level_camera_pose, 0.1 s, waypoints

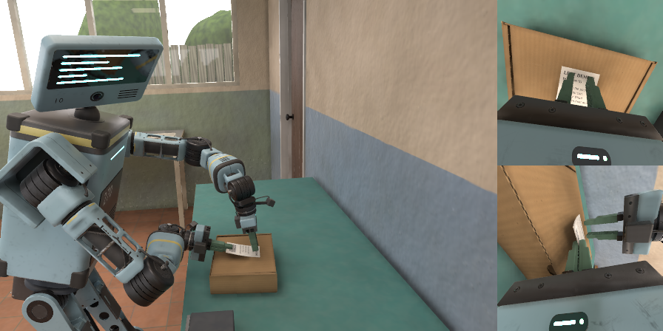R -88 609 1148, 97 24 3, 24 -97 1, 0. L 0 602 1150, 18 98 0, 0 0 -100, 24. Base. Camera 693, -1 27 96, 100 3 0
R478652537597524503524403501000 L500651537518598500500500400024 B500500500

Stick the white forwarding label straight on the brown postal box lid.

R478652537597524502524403501002 L500651537517598500499500400024
